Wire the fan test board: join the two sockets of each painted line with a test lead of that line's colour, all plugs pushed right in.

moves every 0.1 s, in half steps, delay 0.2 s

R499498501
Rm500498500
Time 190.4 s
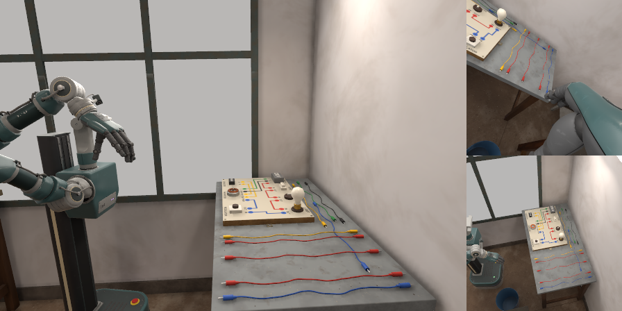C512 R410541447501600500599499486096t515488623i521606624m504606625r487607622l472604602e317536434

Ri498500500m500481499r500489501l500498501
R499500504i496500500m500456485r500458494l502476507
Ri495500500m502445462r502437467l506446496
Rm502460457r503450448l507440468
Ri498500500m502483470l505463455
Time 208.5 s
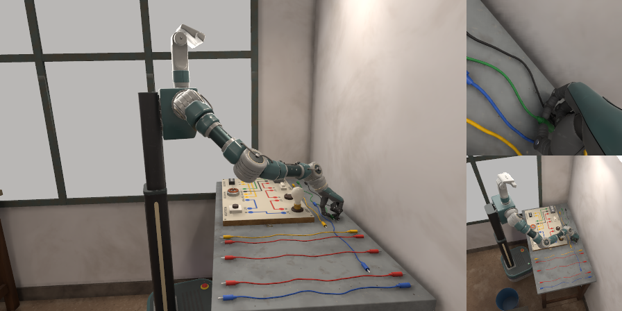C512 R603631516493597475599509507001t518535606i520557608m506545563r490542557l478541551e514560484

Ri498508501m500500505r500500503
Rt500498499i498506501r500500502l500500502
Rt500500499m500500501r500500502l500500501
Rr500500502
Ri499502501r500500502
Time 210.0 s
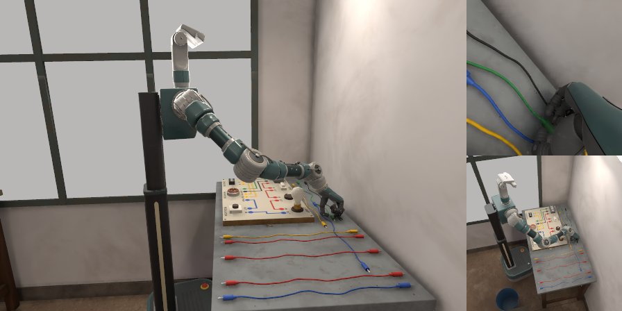C512 R603630517493597475599509508010t518529607i517565609m506544574r490540566l478539559e513560484

R497452503475506498500
R497460506465510496500
R499476504459512494500
R497494503457512489500
R497508503466508489500
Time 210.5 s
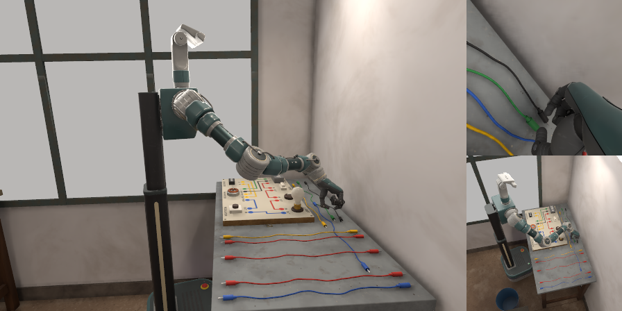C512 R603620516492591460600509501010t518529607i517565608m506544574r490540566l478539559e516558486

R497514503477506489500
R497510500
hold
R499500501499500499500
R499500501
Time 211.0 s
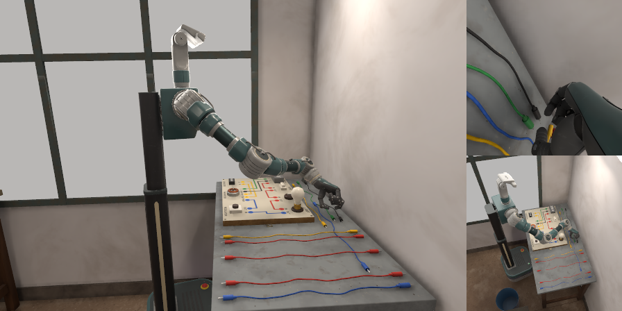C512 R603621516496579439600500493010t518529607i517565608m506544574r490540566l478539559e519560495

hold
hold
R497508497494504503500
R496518496489510503500
R496524499487512502500
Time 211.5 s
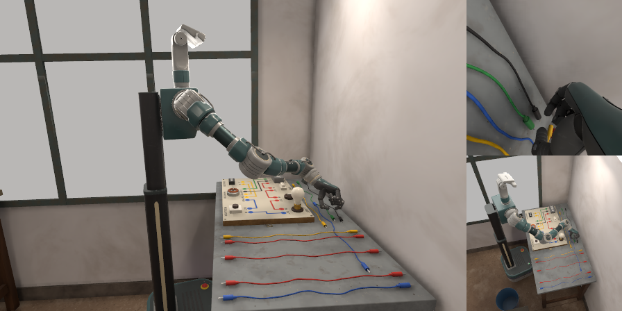C512 R603622516496579438600499493010t518529607i517565608m506544574r490540566l478539559e519561495

R497528497487510502500
R497528497
R497524500497502500500
R496516501499500499500
R496512501
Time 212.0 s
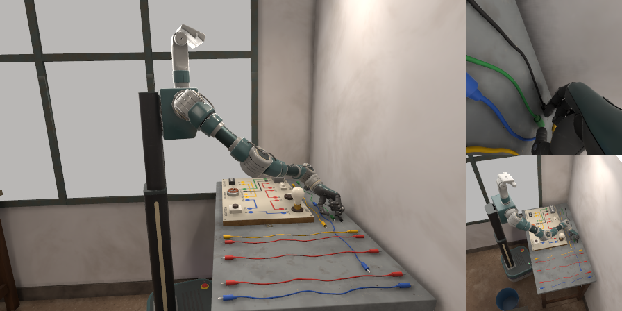C512 R602628514489572432599501485010t518529607i517565608m506544574r490540566l478539559e520562505

R497508500
hold
hold
R497502497t501505500i501495501
R497498497
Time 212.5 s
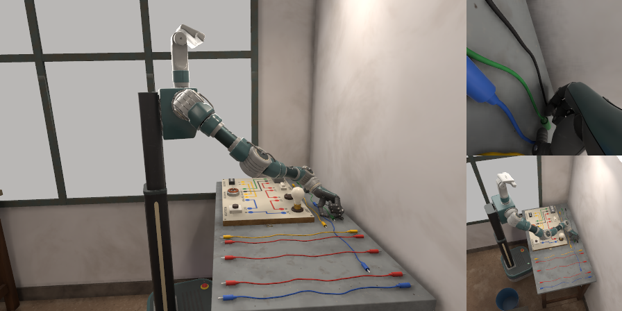C512 R602630515490572431599500485010t517529607i518564607m506544574r490540566l478539559e520563507

hold
Rt500502500i500494500
Ri500494500
Rt500499499i500499499
Rt501503498i501495497m500500499r500500499
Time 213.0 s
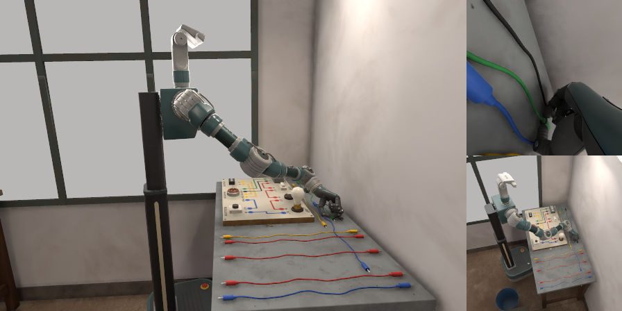C512 R603630515490572431599500485003t517534607i518559608m506544574r490540566l478539559e520563506

Rt501507496i502492495m500500497r500500497l501500498
Rt501510496i502490495
Rm500500497r500500497l501501497
Rm500500497r500500497
Ri502490495m500500497r500500497l500500498
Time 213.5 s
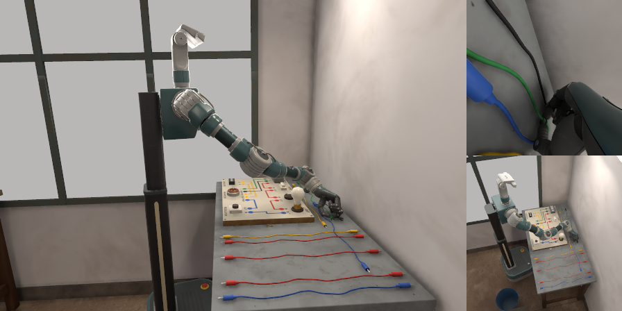C512 R602630514490572431599500485001t518534606i519557608m506544572r490540564l479539558e520563506

Rm500500497r500500497l500500498
R497498500t501515492i502485491m500500497r500500497l500500498
R497492500t502520488i503480486m500500497l500501498
R496478499501500501500t502521487i503479485m500500497r500501498l500501498
R493458499503500503500t502520488i503480486l500501498
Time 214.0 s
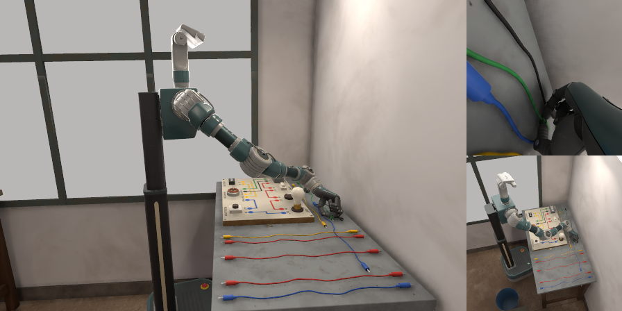C512 R602630514490572431599500485001t518534606i520557609m506544567r490540559l479540554e520563506

R490436496507498504500t502516491i503484489m500501498r500501498l500501498e506478453
R486414495510496507500t501511494i502488492m500501498l500501498
R483392492516492510500r499501499
R479378493523486511500t502514493i502486491m500501499
R474368495527482509500t502515491i501484489r500502499
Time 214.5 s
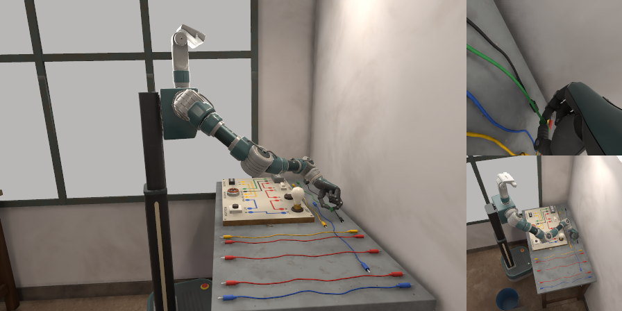C512 R601618513488575435599504487001t517535606i519557609m506545563r490541556l478542551e520559496

R473366499527478507500t502517490i501482487
R473364505528476505500t503519489i503480486r500501500e492450434
R475366512530476501500t504522487i505479484e493448441
R475368520531474500500
R474374530531474497500
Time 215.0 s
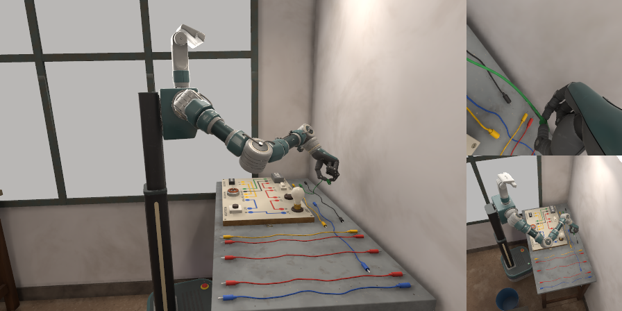C512 R596585513493587452599511506001t517535606i519557609m506545562r490543556l478542550e518548476

R472382540531474497500
R470394549531476497500
R468406556533476498500
R467416560530478498500
R463426564528478500500
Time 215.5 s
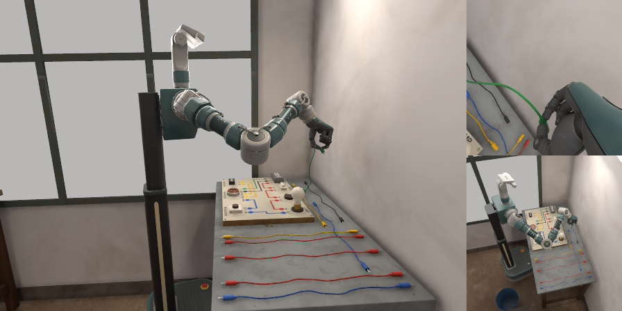C512 R590554523504597477595503530001t519535607i518557609m506545562r490543556l478542550e517539468

R459438571528478502500t502520487i505480486
R454446573530478504500t501518488i504482487
R449454573527478507500t500514492i503486491r500501499
R443460573524478510500t500513493i503487492
R439464574524480512500t500510494i502489493
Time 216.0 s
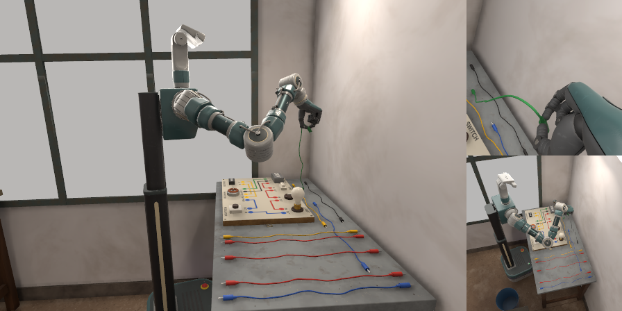C512 R581536541505600505587493548001t519535607i518557609m506545562r490543556l478542550e521538472

R435468570523480514500
R430472569521480515500r500499500
R427476566519480515500
R425478566517480517500
R422482563514480520500
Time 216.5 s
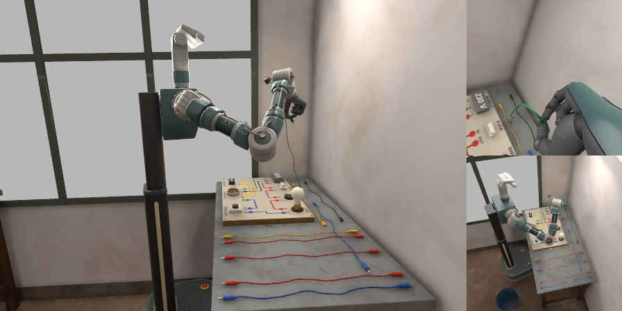C512 R564527560492596526578490562002t518534607i518557609m506545562r490544555l478542550e525541481

R420484562512480520500
R419488561510482518500
R417492562509482520500
R417496562507482521500t501513493i503487492m500500501
R417500562506484520500t501512493
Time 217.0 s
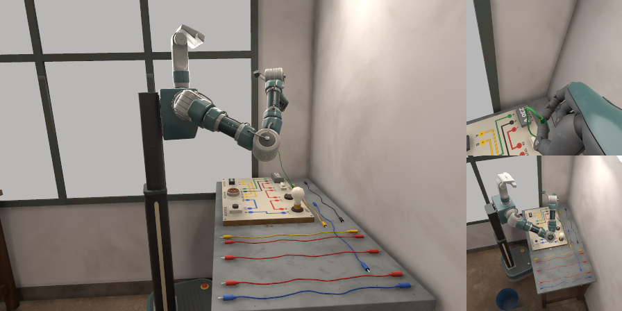C512 R544522577471589534567493574002t518534607i518557609m506545562r490543555l478542550e529544492

R417506562505486518500t500511494i502489493
R417514562503486517500
R422522563500488517500
R427530563499492516500
R437542562496496513500
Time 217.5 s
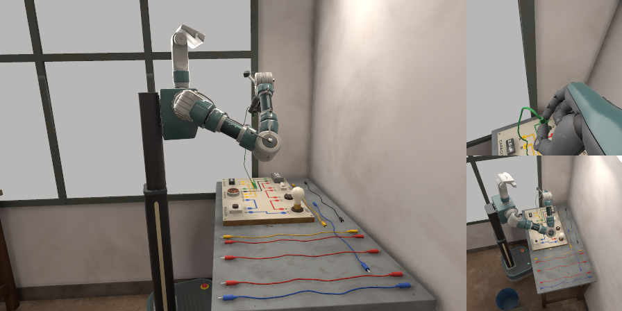C512 R522522593452581533557500582002t518534607i518557609m506545563r490543555l478542550e530548506

R449556562496500510500
R463570559493506507500
R480582555492512503500t501512494i503488493
R497594552490516499500t501514492i503486491l500500501
R513604549489522495500t501516491i502484489
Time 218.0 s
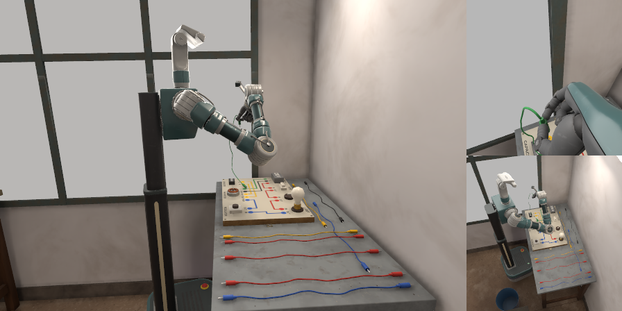C512 R507535609442576529554510583002t517534606i518557609m506545563r490543555l478542550e527555517

R526608545490526490500t502517490i501482488
R536610540491530489500t503519488i503480485
R542612538494532486500t504521486i504479483
R546614536497532483500
R544610535500532483500
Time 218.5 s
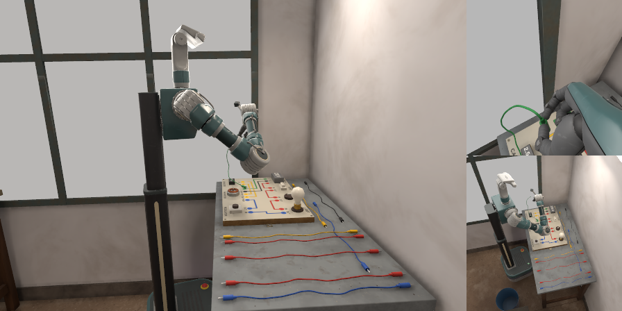C512 R512563622452581532570514570001t516535606i519557610m506545563r490543555l478542551e520565519

R543600533503536483500
R540580525505540483500
R537558516510546487500
R533534507514554491500
R531516497517562494500
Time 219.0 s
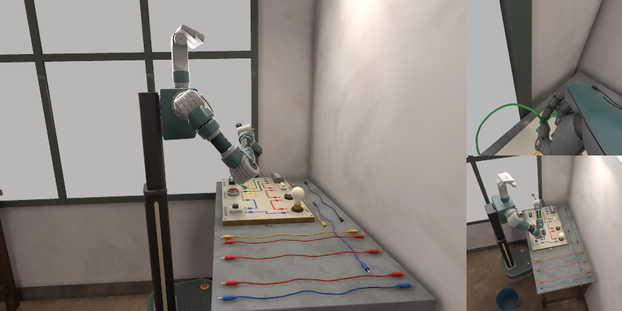C512 R524590630475587543589503546001t516535606i519557610m506545563r490543555l478542551e508575520

R528504491520568497500
R528498488520568497500e433530535
R527502490520568497500e438522541
R525510491518568498500e440516548
R520524494518562498500e455510546
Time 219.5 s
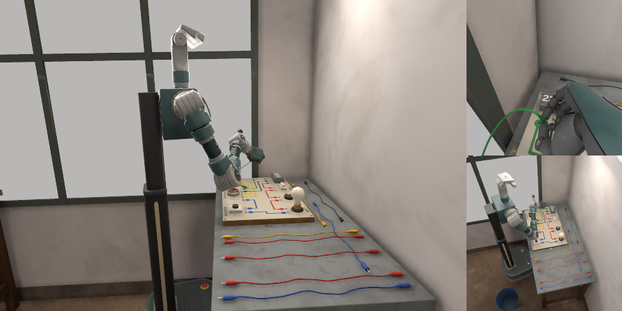C512 R532595630507580560600496494001t516535606i519557610m506545563r490543555l478542551e491585526

R514536497516554498500e486500534
R508542497513542498500t504519488i504480485e509494522
R506538497508528500500t504515491i503483488m500500499r499501500l500500499e519490512
R501532499504516501500t503511495i502488492m500500498r499501499e520492505
R500522500t503510495m500500499e518492501
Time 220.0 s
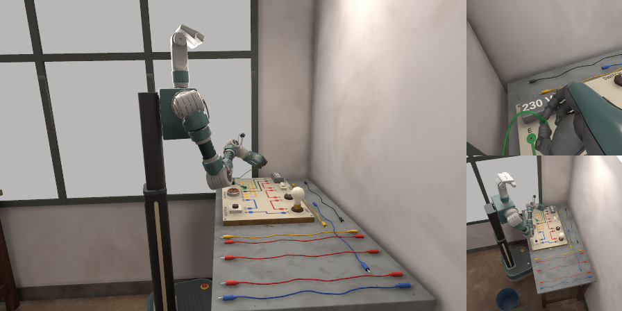C512 R538601629539571559584499446001t516535606i519557610m506545563r490543555l478542551e483587535

R500512500l501500500e514496497
Rm500500501r500500501e507498498
R497500500
hold
hold
